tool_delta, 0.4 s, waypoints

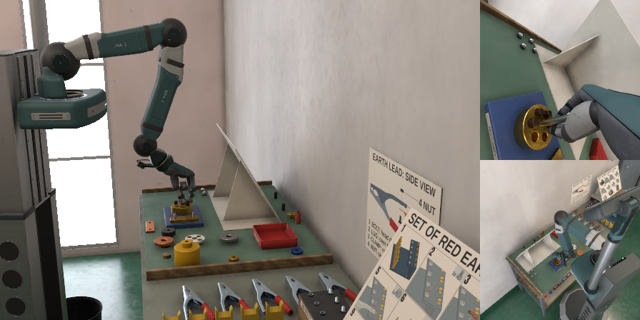R -185 610 1836, 19 96 -18, 81 -5 59, 1, tips 15 36 125, 16 58 126, 7 45 63. Base. Camera 685, 0 25 97, 100 1 0

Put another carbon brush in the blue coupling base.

R501499504500500500499t501508498i501492497m500500500 B500500500
